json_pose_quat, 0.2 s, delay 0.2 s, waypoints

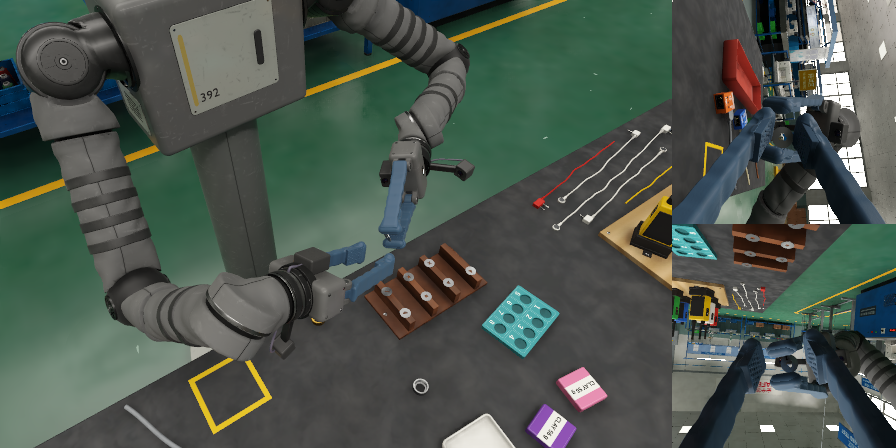R 495 -13 1033, -10 90 -43, -95 -22 -24, 36. L 483 40 1045, 60 -80 -3, -19 -19 96, 18. Camera 798 -317 1600, -52 41 -75, 61 79 0
{"right": {"position": [0.495, -0.013, 1.033], "rotation": [0.406, -0.699, 0.475, 0.347], "gripper": 0.036}, "left": {"position": [0.483, 0.040, 1.045], "rotation": [0.624, 0.707, 0.134, 0.306], "gripper": 0.018}}

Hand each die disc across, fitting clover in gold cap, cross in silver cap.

{"right": {"position": [0.481, 0.005, 1.033], "rotation": [0.460, -0.599, 0.574, 0.315]}, "left": {"position": [0.483, 0.041, 1.044], "gripper": 0.014}}
